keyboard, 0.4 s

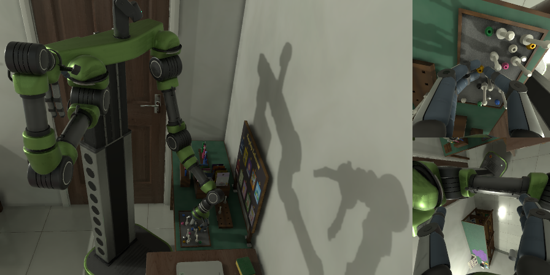R -393 497 907, 1 90 43, 8 43 -90, 126, tips 0 -75 146, 12 74 147, -12 74 147. L 95 1395 1185, 3 100 2, -97 4 -22, 5, tips 0 12 146, 12 -10 147, -12 -9 147. Base. Camera 2165, 5 56 82, 100 -9 0

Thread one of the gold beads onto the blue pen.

L> r31 x5
